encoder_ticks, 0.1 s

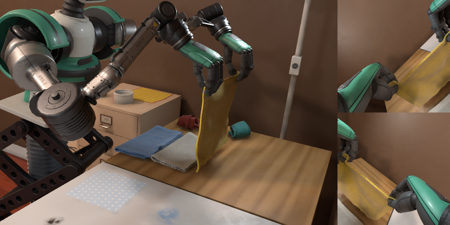R joints 77 39 -43 120 47 -98 60, 544 -105 435, 13 16 -98, 99 -4 12, 0, tips 15 35 126, 19 52 126, 4 48 126, -13 47 122, -28 49 109. L joints 103 47 -73 105 69 -69 35, 595 91 432, 13 -6 -99, -90 42 -14, 0, tips 15 -42 123, 20 -58 125, 4 -54 123, -13 -53 122, -28 -55 109. Torso joints 166. Base. Camera 676 -990 670, -24 91 -33, 96 28 7
2928,2497,1562,3411,2581,931,2735,0,15,35,126,19,52,126,4,48,126,-13,47,122,-28,49,109,3217,2579,1222,3245,2834,1265,2445,0,15,-42,123,20,-58,125,4,-54,123,-13,-53,122,-28,-55,109,166,0,0,2048

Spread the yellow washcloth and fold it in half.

2899,2506,1553,3423,2571,944,2743,0,17,61,115,20,37,120,5,41,122,-13,47,122,-28,50,109,3204,2593,1198,3268,2808,1287,2472,0,17,-58,116,20,-47,121,4,-52,122,-13,-53,122,-28,-55,109,167,0,0,2048
